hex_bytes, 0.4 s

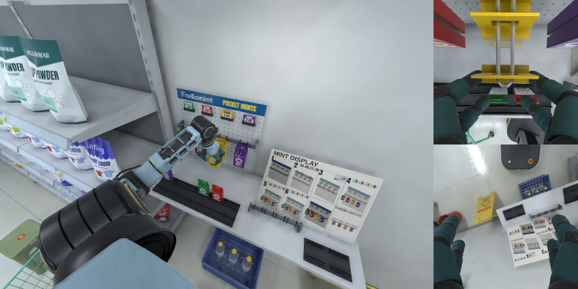R 348 170 22, 0 100 0, -70 0 71, 112, tips 19 -66 131, 19 66 131, -19 66 131, -19 -66 131. L -21 531 536, 13 95 27, 91 0 -42, 52, tips 19 33 131, 19 -35 131, -19 -28 131, -19 28 131. Base. Head 45 40. Camera 762, 0 64 77, 100 0 0

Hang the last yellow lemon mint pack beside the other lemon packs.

7FB8008028008008000008008008008008008008008008008008008008DA7FF85B800800800AC080080F8098007E38068007F080080081A800800800800800800
